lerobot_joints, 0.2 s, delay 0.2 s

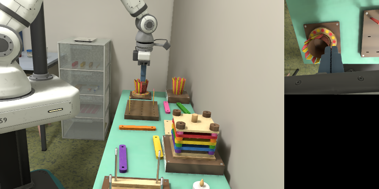R joints -78 29 112 11 37 19, 138 495 776, -10 8 -99, 77 -63 -12, 0. Torso joints 357. Camera 932 -148 1040, -74 60 -31, 61 79 5
{"j1.pos": -78.3, "j2.pos": 28.6, "j3.pos": 112.1, "j4.pos": 10.6, "j5.pos": 36.5, "j6.pos": 19.0, "grip.pos": 0, "t1.pos": 357.0}

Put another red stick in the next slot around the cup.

{"j1.pos": -78.7, "j2.pos": 29.2, "j3.pos": 112.1, "j4.pos": 10.9, "j5.pos": 36.0, "j6.pos": 19.0, "grip.pos": 0, "t1.pos": 357.0}
